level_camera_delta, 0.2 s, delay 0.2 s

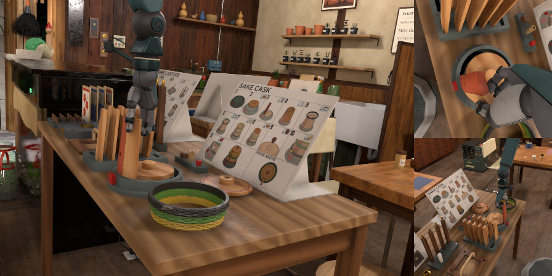R -164 166 841, -26 80 -54, 34 60 72, 6, tips 19 56 117, 23 76 100, 4 78 105. Base. Camera 323, 2 20 98, 100 -9 0

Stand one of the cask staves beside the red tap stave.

R500501500500500500509t498492503i500500500m500501500
